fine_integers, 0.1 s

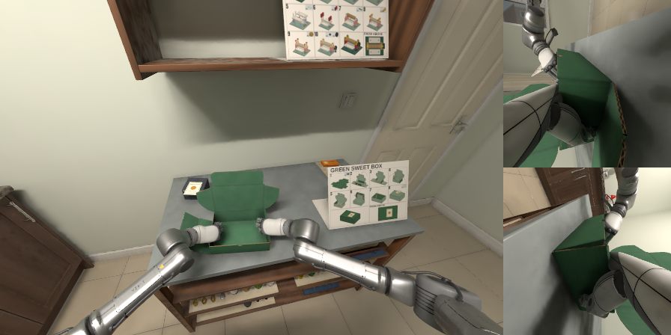R 614 -82 32, 69 11 -71, -4 99 12, 4, tips 17 40 132, 23 60 133, 7 62 133, -11 63 131. L 603 155 26, 75 1 -66, -1 100 0, 0, tips 17 -40 134, 25 -55 135, 6 -56 134, -12 -55 132. Base. Camera 141 -3 716, 81 -2 -59, -3 -100 0
61365,-8222,3198,136,23723,1542,412,1704,4039,13229,2335,5960,13310,658,6182,13303,-1148,6322,13067,60277,15496,2621,-154,22907,115,0,1686,-4023,13401,2453,-5457,13523,566,-5555,13392,-1176,-5492,13154,0,0,0

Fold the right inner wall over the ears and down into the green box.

61360,-8224,3370,668,23432,3475,53,2104,7739,11329,2135,4260,12610,558,5382,13002,-1148,5822,12867,60305,15581,2116,-74,22733,25,0,1792,-5553,12888,2302,-4783,13216,593,-5278,13249,-1117,-5239,13027,0,0,-1
